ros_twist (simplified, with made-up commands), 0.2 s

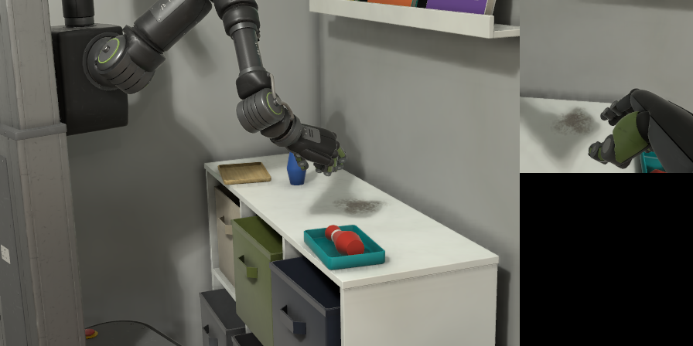R 337 -425 130, 38 47 -79, 80 -60 3, 41, tips 16 21 114, 25 76 114, 7 80 114, -12 47 64, -26 44 58. Camera -742 -1693 546, 57 78 -25, 80 -60 -4

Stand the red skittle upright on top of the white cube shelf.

twist: {linear: {x: -0.085, y: -0.163, z: -0.049}, angular: {x: -0.57, y: 0.39, z: 0.11}}
gripper: {position: 0.041}
thumb: {thumb_x: 0.000, thumb_y: 0.000, thumb_z: 0.000}
index: {index_x: 0.000, index_y: 0.000, index_z: 0.000}
middle: {middle_x: 0.000, middle_y: 0.000, middle_z: 0.000}
ring: {ring_x: 0.000, ring_y: 0.000, ring_z: 0.000}
little: {little_x: 0.000, little_y: 0.000, little_z: 0.000}
